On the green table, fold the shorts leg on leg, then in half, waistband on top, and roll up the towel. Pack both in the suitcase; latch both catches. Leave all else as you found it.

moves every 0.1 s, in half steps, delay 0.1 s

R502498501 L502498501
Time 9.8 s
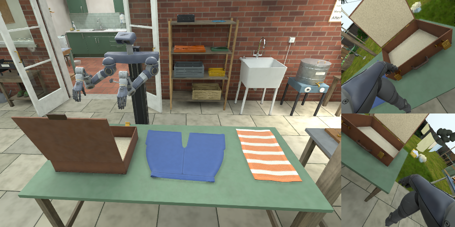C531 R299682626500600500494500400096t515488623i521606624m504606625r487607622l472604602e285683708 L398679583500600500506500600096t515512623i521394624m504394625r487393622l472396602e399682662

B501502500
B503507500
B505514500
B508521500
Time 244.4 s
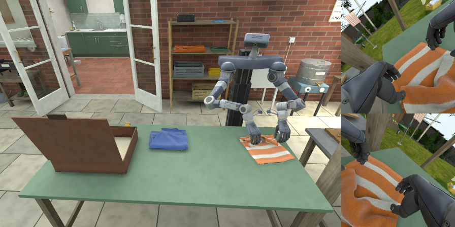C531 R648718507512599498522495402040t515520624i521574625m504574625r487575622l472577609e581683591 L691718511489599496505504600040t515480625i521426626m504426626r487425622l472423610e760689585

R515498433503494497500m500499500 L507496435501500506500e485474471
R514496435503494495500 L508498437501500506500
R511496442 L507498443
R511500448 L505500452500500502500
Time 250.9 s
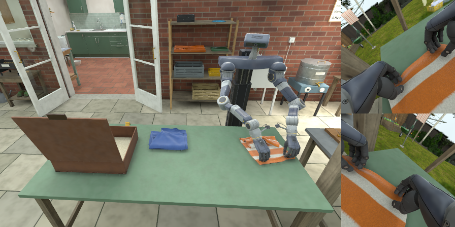C531 R653729478516599499526494404018t514530625i521562625m504563626r488562622l472564609e604675575 L694730484485599495505505600013t515467624i521439625m504439625r487439621l472438610e751684576

R500500508t500497500i500504501m500504500r500505500l500505500 L499500506t500506500i500495500m500495500r500494500l500493500
R499498506t500496500i500504500m500504500r500504500l500504500 L499500506i500497500m500497500
R499498506t500496500i500504500m500504500r500504500l500504500 L499500506t500504500i500495500m500495500r500495500l500494500
R499500506 L499500506t500504500m500496500r500496500
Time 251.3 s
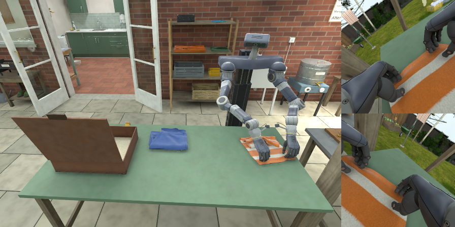C531 R653730479516599499526494404026t514526625i521567626m504568625r488568621l472570609e603676575 L693730485485599495505506600025t515474624i521433625m504433625r487432621l472431610e751684576

R500500508t501496500i500505500m500504500r500505500l500505500 L499500506t500505500i500495500m500495500r500495500l500495500
R500498508t501496500 L499500506i500496500m500496500
R499498506t500494500i500505500m500505500r500505500l500505500 L499500506t500505500i500495500m500495500r500495500l500495500
R497500507t500496500 L499500506
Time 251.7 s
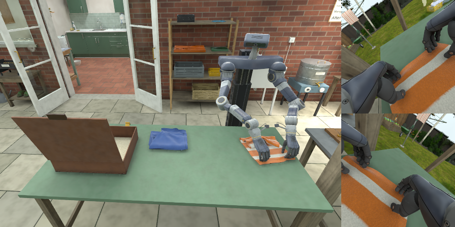C531 R653730480516599499526494404036t515522624i521572625m504572625r488573621l472575610e602676576 L693730485485599495505506600036t515478624i521428625m504428625r487427622l472425610e752685577

hold
hold
hold
R501498498t500498500i500502500m500502500r500502500l501502500 L501498498t500499500i500501500m500501500r500501500l500501500
R502498491t500497500i500503500m500503500r500503500l501503500 L502498491i500499500m500501500r500503500l500502500
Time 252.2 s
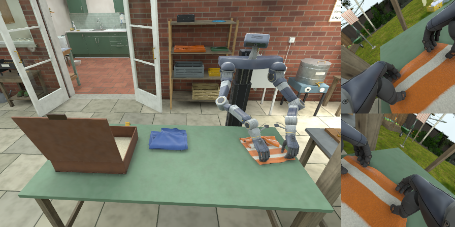C531 R653730481516599499526494404041t515519624i521575626m504575625r488576621l472578610e601677576 L693730486485599495505506600041t515481624i521425625m504425625r487424622l473422610e752685577

R503498487 L500500490t501494500i500502500r500506500l500506500
R501500487 L500500490t500499500m500501500r500501500l500501500
R501502494 L501502494t500496500m500501500r500504500l500504500
R500506500 L500506500t500492499i500504500m500503500r500503500l500503500
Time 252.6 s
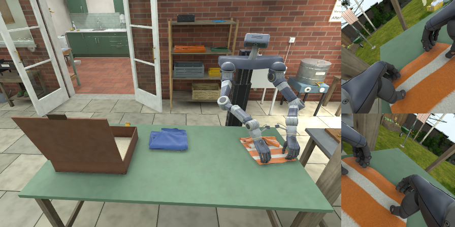C531 R653730477516599499526494404047t515516624i521578626m504578626r487578621l473580610e605675574 L694731483485599495505505600037t515478624i521426625m504426625r487428622l472426610e750684576

R499508502502500501500 L501508504t500494499
R499508504t500502500i500499500m500499500r500496500l500498500 L500508502502500500500t500493499i500504500m500503500r500503500l500503500
R501508504500500500500t500506499i500497499m500498499r500493500l500493500 L500508502m500503500r500503500l500503500
Rt500512498i500494499m500497499 L500508502500500500500r500503500
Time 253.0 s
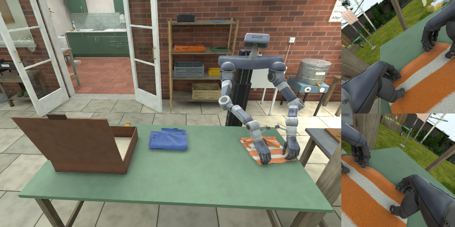C531 R653731477515599500526495404047t515516624i521578626m504578625r487578621l473580610e607675574 L694731483485599496505505600029t515473624i521430625m504428625r487431622l472429610e750684575

Rt501520496i499490498m500495499 Li500502500m500502500r500503500l500503500
Rt502527493i499487498m500493499 Lt500496500i500503500m500502500
R499504502498500500500t502524493i499487498m500491499r500497500l500498500 L501508504500498500500t500494499i500504499m500503500r500502500
R499504504t501516495i500489498m500491499r500495500l500495500 L501508504t500492498i500505499m500504500l500501499
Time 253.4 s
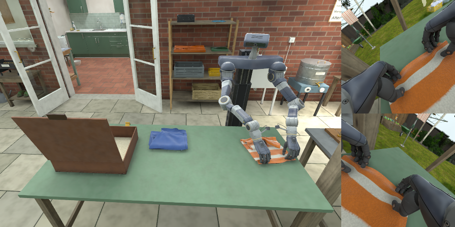C531 R654732477516599499526495404022t516534621i520567624m504573624r487572621l473574610e607675574 L694731483485599495505506600026t515472624i521432625m504430625r487435622l472433610e750684575

Rt500505499i500494499m500493499r500494500l500493500 L501508504500500500500t501489497i500506498m500505499r500502500l500502499
Rt499500501m500495500r500493500l500493500 Lt501489497i500506499r500502500
R499502504498500499500t499496503i500497500m500498501l500495500 L501506504500500498500t501489496i500506498m500504499r500502500l500502500
Rt499495503i500498500r500496500l500496500 Lt501489496i500507498m500504499r500502500
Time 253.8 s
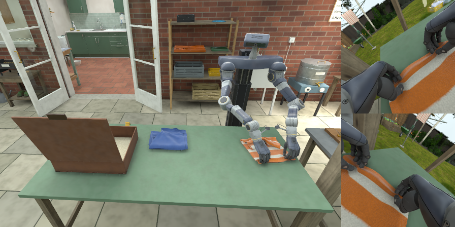C531 R654732477515599498526494404003t517545618i520561623m504565623r488565621l473567610e606676574 L694732483485599494505507600011t516462622i521438624m504435624r487436621l472435609e750684576

Rm500499500r500497500 L499506506500500500500t500490496i500506498m500504499r500502500l500502500
Rt500500501i500498500m500498500r500497500l500497500 Lt501489495i500507498m500505499r500502500
R499502504500502500500t500503499i500497500m500497500 L501506504498500500500t501487494i499509497m500505499r500502500l500502500
R499502504498502500500t500506498i500496499m500497500r500498500 Lt501486494i499510497m500505499
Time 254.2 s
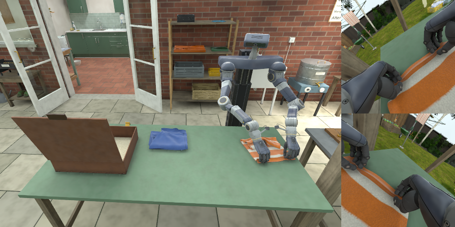C531 R654732477516599497526492404006t516541621i520560624m504563624r488561621l473563610e605676575 L694732483486599493505508600002t517457620i521440623m504438623r487439621l472437609e750685576

R499502504498500500500t501512495i500492498m500495499r500498500l500498500 Lt501484493i499511497m500505499r500502500l500502500
Rt502515494i500491497m500495499r500498500 L501506506500500500500m500505499
R499502504498500500500t502518492i500489496m500494498 Lt502483492i500512496m500506498r500502500l500502500
Rt502519491i499487495r500498500l500498500 L501506504498498500500t502482492i500513496m500507498r500502500
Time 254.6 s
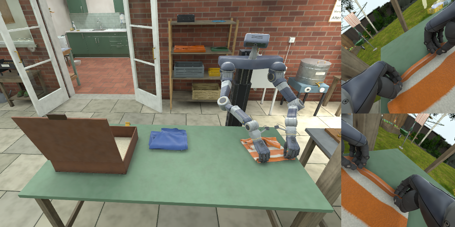C531 R654732477516599495526491404001t516543621i521559624m504559623r488558621l472560610e605677575 L694732483486599491506510599001t517456620i520441624m504439624r487441621l472439609e750685577

R499502504498500499500t502519491m501495499 Ll501502500
Ri499486495r500498500l500498500 Lr500502500
Rt502519491 L501506504502500500500t502481491i499514495m501507498r500502500l500502500
R500502502502500501500t502520490i500485495m500495498r500499501l500498500 L501506504504500499500m501508498
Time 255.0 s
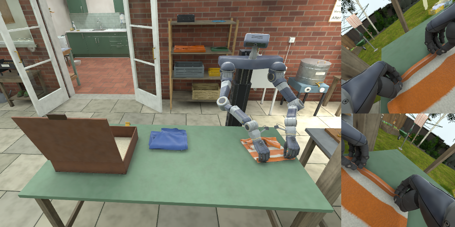C531 R654732477517598493526489404000t516544621i520559624m504557623r488556621l472558610e604678576 L694732483485598490505511599001t517456621i521441624m504440624r487442621l473441609e751686577

Rr500499501 Lr500502500
R499502502502500500500i500484494m500494498 Lt502480490l500501500
R499500504502500500500t502521490r500499500 L501504504i500515494
R501498504l500499500 L501502504
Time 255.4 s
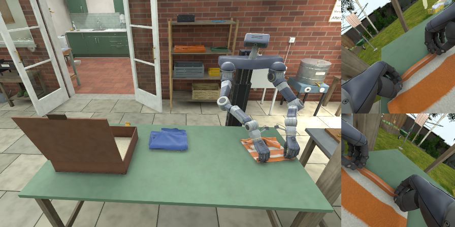C531 R653732477516599494526490404000t517544621i521559625m504557624r488555622l472557610e604677576 L694731483486599491505510599000t517456621i520441625m504441624r487444621l472442609e751686577

Rr500499500 L501502504502500500500m500508497
Rt502522489i498484494m500494498 Lr500501500l500501500
hold
Rr500499500l500499500 Lt502479490
R499500502i499483494
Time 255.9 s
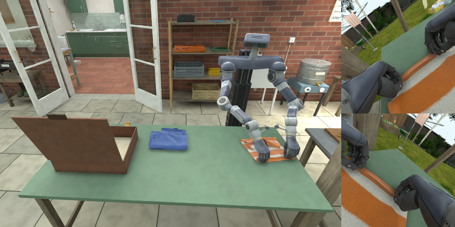C531 R654731477516599495526491404000t516544622i520559625m504556624r488553622l472555610e604677575 L694731483486599491505510599000t517456621i521441625m504441625r487446621l472444609e751685577

R499496502m501494498 L499500504
R499492502 L499496504i499516494
R499490502i500483493r500499500l500499500 L499492504
R499486502t503524488m500494497 L500488502m500509497r500501500
R501482504 L500484502l500501500
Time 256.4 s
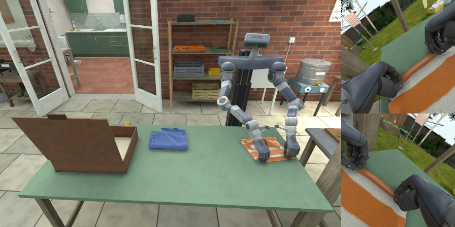C531 R653731477516599495526491404000t516543622i521558625m504555624r488553622l472555610e604677575 L694731483486599492505509599000t517456621i521441625m504441625r487446621l472444609e751685577

R501480504 L500480502t502478490e504488493
R500476502498500500500i498483493 L500478502498500500500t502478489i499517494e504488493
R500474502496500499500 L500476502496500499500m501509496r500501500
R500472502496500499500e491488498 L500472502496500499500t502477489l501501500
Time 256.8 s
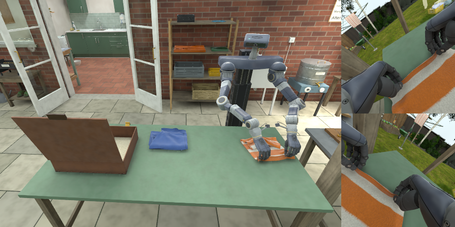C531 R653726477516599494526490404000t517543622i522558625m504554624r488552622l472554610e602676575 L694727483486599491505510599000t517456622i521441625m503442625r487447621l472445609e752683576

R499474502496500499500 L500472500
R499480502 L498482500498500500500i500517493r500501500
R500492502 Lt502476488i500518493m501510496l500501500
L500498502
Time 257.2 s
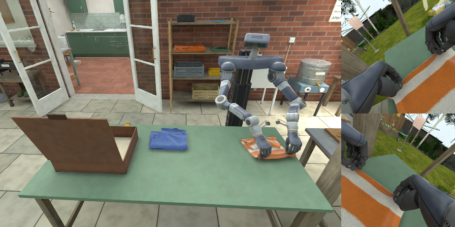C531 R653721477517598492526487404000t517543622i522558625m503554624r488552622l472554610e600674575 L694722483486598489505512599000t517456622i521441626m504442625r487448621l473446609e753682576

Lr500501500
Ll500501500
hold
R499488506 L499486504498500500500
R500474508498502500500 L499474504
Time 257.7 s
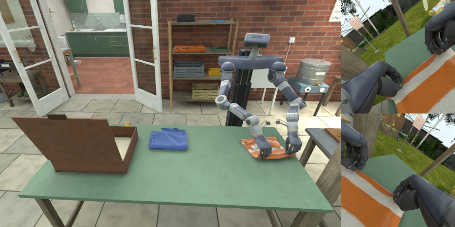C531 R654721477517598492526487404000t517543622i522558625m503554624r488552622l472554610e600674575 L694722483486598489505512599000t518456622i523441626m505442626r487449621l472447609e753682576

R497464507496502501500 L499466502496502499500
R496462507496502499500 L497462503496502499500
R496462507494502499500 L497460503496502499500
R497460507494500499500 L496460501494502499500
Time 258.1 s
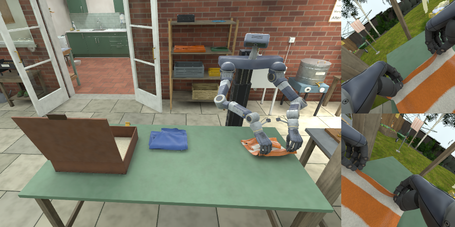C531 R653715478517598489524485404000t517544622i522558625m503554624r488552622l472554610e597673576 L693715483486598486506515599000t518456622i523441626m505442626r487449621l472447609e754681575

R497456507494500499500 L496456501494502499500e506482492
R497454505494502499500 L498454500494502499500e506480490
R495450503494502499500e487482497 L496452501492502500500e504482491
R497448505494502499500e489480496 L496448499492502500500
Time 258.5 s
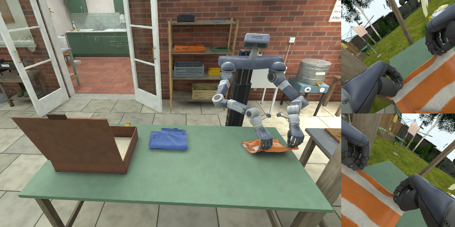C531 R652705478517597484524480405000t517544622i522558625m503554624r488552622l472554610e594671576 L693706482486597482507519598000t518456622i523441626m505442626r487449621l472447609e755678574

R495448505492504500500e488484501 L495446497492504500500
R495444503489504498500e489484498 L495444497489504498500
R494442501489502498500 L495442497489502498500
R494440499490502500500i498482493 L493440496490502500500i497519492
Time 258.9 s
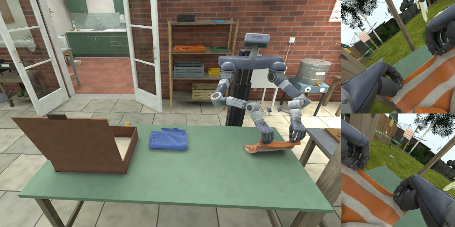C531 R651695478517596478521475406000t517544622i522558625m503554624r488552622l472554610e590667576 L692695481486596477510525596000t518456622i523441626m505442626r487449621l472447609e756673572

R494438499488504501500 L492438494490504500500m500511495
R494434499487504499500m501494498 L494434493487504499500
R494432499487504499500 L493432496485504499500
R494430499487504499500r500499500e493474496 L492430494485504499500e500470490
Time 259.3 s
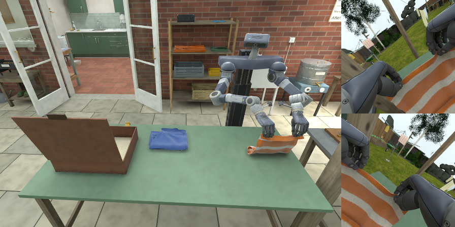C531 R650680477517593468519466408000t516544622i521558626m503554624r488552622l472554610e588664576 L690680479486594468512534593000t516456622i519441626m504442626r487449621l472447609e756669570

R492428500486504501500l501499500e493470496 L492428492485504499500e497466488
R492430500486504501500t502524488e495474497 L492430494486504501500e495470489
R496454499490502500500 L493454497
R498482500 L498482500
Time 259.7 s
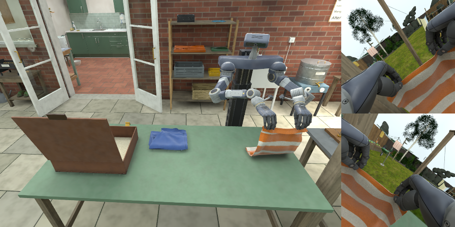C531 R648664476515590458516456411000t516544622i521558626m504554624r488551622l473553610e586658576 L688664477485590458515544589000t516456622i519441626m504442626r487449621l472447609e756662568

Ri499481492 L500498500498500500500
hold
hold
hold
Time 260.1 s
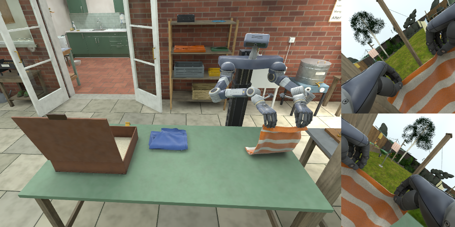C531 R648662476515589457516455412000t516544622i520558626m504554624r488551622l473553610e586657576 L688662476484589457515545588000t516456622i519441626m504442626r487449621l472447609e756661567

hold
hold
hold
hold
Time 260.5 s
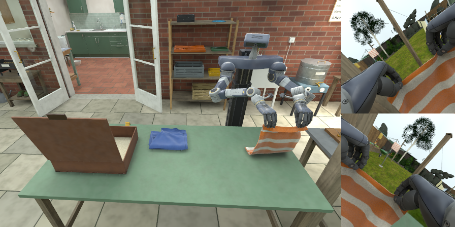C531 R648662476515589457516455412000t516544622i520558626m504554624r488551622l473553610e586658576 L688662476484589457515545588000t516456622i519441626m504442626r487449621l472447609e756661567

hold
hold
hold
hold
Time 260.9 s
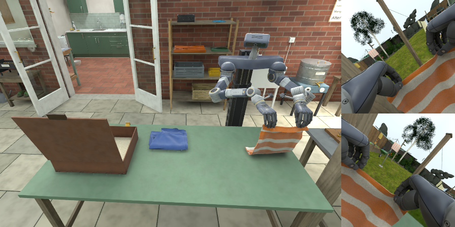C531 R648662476515589457516455412000t516544622i520558626m504554624r488551622l473553610e586658576 L688662476484589457515545588000t516456622i519441626m504442626r487449621l472447609e756661567

hold
hold
hold
hold
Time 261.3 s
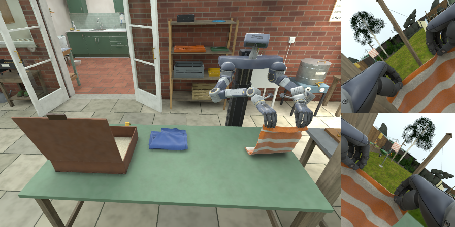C531 R648662476515589457516455412000t516544622i520558626m504554624r488551622l473553610e586658576 L688662476484589457515545588000t516456622i519441626m504442626r487449621l472447609e756661567

hold
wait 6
R497470497498500499500 L497470497498502499500
R496442491496502499500 L495442489496502499500
R494434491494502501500 L495434487496502499500
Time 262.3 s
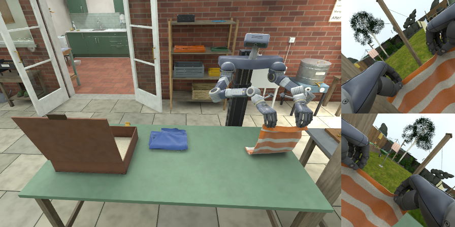C531 R648660475516589456515454412000t516544622i520558626m504554624r488551622l473553610e587657575 L688660475484589457516546588000t516456622i519441626m504442626r487449621l472447609e755660567

R494438491494502501500 L493436487494502501500
R493438489496504499500e510462491 L492438485494502501500
R495440489496502499500e510458491 L494440485494502499500
R495442489494502501500e513466493 L495442487494502499500
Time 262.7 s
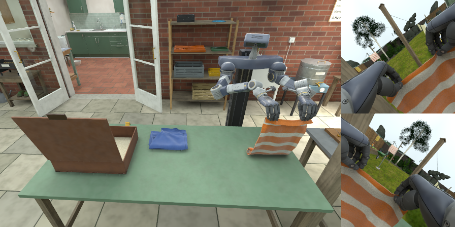C531 R646646472515587453514451414000t516544622i520558626m504554625r488551622l473553610e589649573 L686646472484587454517549586000t516456622i519441626m504442626r487449621l472447609e752652564

R493444489494502501500 L495444487
R496446491496502499500 L493446487496502501500e482462492
R496448491496502499500 L493448487494502501500
R493450489494502501500 L495450487494502499500
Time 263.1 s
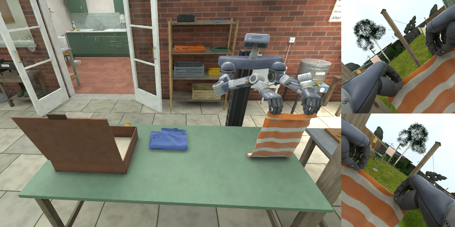C531 R645633469514585450513448415000t516544622i520558626m504554625r488551622l473553610e591641572 L685634468483586451519551584000t516456622i519441626m504442626r487449621l472447609e748644562

R495452489494502501500 L495452487494502499500
R495454489496502499500 L495454487
R495456489496502499500 L495456487496500501500
R495456489494502501500 L495458487494500501500
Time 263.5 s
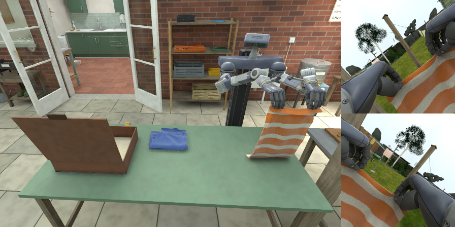C531 R644623466513584447512445417000t516544622i520558626m504554625r488551622l473553610e595635570 L684623464482584449520554582000t516455622i519441626m504442626r487449621l472447609e743637561

R495458489 L497458486494502501500
R495460489496502501500 L495460487
R495462489496502499500 L497462486496500499500
R495464489496500499500 L495464487494500499500
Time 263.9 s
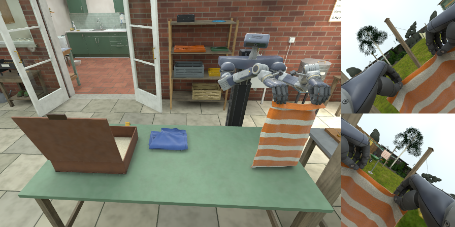C531 R643614462512582444511443418000t516544622i520558626m504554625r488551622l473553610e600629570 L682614460481582447520557580000t516455622i519441626m504442626r487449621l472447609e737631561

R495466489496500501500 L495466489
R495468489496502501500 L497468488496500501500
R498472490496502501500m501493497 L497472488496502501500
R499482496 L499484494
